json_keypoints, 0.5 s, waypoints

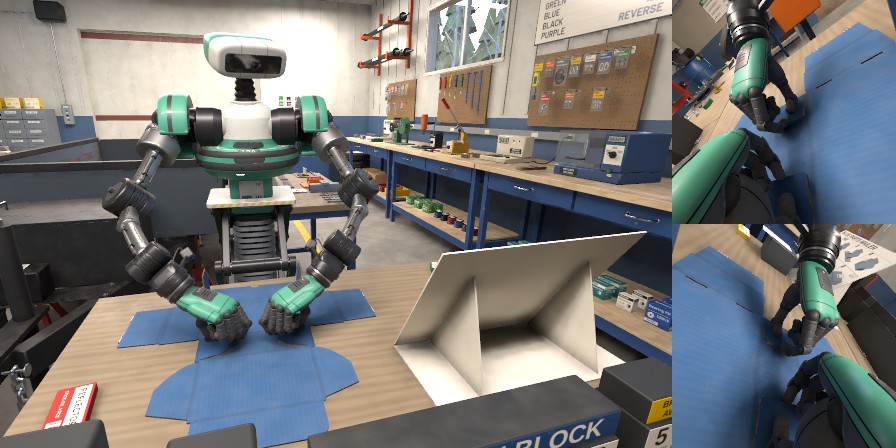R 582 -65 807, 4 15 -99, 31 94 16, 6, tips 17 32 107, 18 62 108, 6 44 74, -10 40 66, -21 39 59. L 582 45 808, 5 -16 -99, -31 94 -16, 7, tips 18 -31 107, 18 -62 108, 6 -43 74, -10 -39 65, -21 -38 58. Base. Camera 1259 -1 1252, -93 22 -29, 23 97 0
{"right": {"points": [576.3, -82.4, 926.0, 577.4, -76.9, 805.4, 585.6, -52.2, 809.5], "thumb": [17.5, 31.5, 106.5], "index": [18.0, 62.3, 108.0], "middle": [6.1, 43.5, 74.1], "ring": [-9.8, 40.1, 65.7], "little": [-21.0, 39.0, 59.2]}, "left": {"points": [576.1, 63.4, 926.0, 577.8, 57.2, 805.4, 586.0, 32.0, 809.8], "thumb": [17.6, -30.8, 106.6], "index": [17.9, -61.9, 107.6], "middle": [6.4, -43.3, 73.9], "ring": [-9.9, -39.2, 64.7], "little": [-21.2, -38.4, 58.4]}, "base": [0.0, 0.0, 0.000]}

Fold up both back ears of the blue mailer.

{"right": {"points": [570.3, -92.7, 988.4, 568.8, -94.3, 866.8, 581.1, -57.9, 872.4], "thumb": [17.4, 24.0, 106.1], "index": [17.1, 70.0, 107.7], "middle": [6.1, 43.6, 74.3], "ring": [-10.0, 40.7, 65.4], "little": [-20.7, 39.1, 59.3]}, "left": {"points": [576.3, 84.1, 990.1, 574.8, 87.5, 867.9, 589.2, 43.5, 875.5], "thumb": [14.8, -16.1, 106.9], "index": [16.2, -76.7, 107.6], "middle": [6.3, -43.4, 73.8], "ring": [-9.9, -39.9, 65.2], "little": [-21.2, -39.4, 59.4]}, "base": [0.1, -0.1, 0.000]}
